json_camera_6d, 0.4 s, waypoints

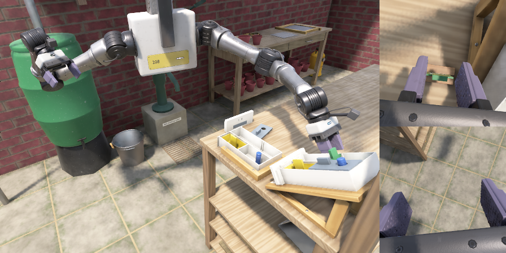R -472 -185 920, 60 80 11, -48 46 -75, 94. L 465 74 789, 38 93 -2, -84 33 -42, 40. Base. Camera 624, -6 -84 -54
{"right": {"position": [-0.472, -0.185, 0.920], "rotation": [0.646, -0.389, -0.657, -0.478, 0.465, -0.745], "gripper": 0.094}, "left": {"position": [0.465, 0.074, 0.789], "rotation": [0.383, -0.178, -0.906, -0.843, 0.334, -0.422], "gripper": 0.040}, "base": [0.000, 0.000, 0.000]}

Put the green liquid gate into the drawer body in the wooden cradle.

{"right": {"position": [-0.472, -0.185, 0.920], "rotation": [0.646, -0.389, -0.657, -0.478, 0.465, -0.745], "gripper": 0.094}, "left": {"position": [0.467, 0.101, 0.805], "rotation": [0.390, -0.175, -0.904, -0.840, 0.333, -0.427], "gripper": 0.040}, "base": [0.000, 0.000, 0.000]}
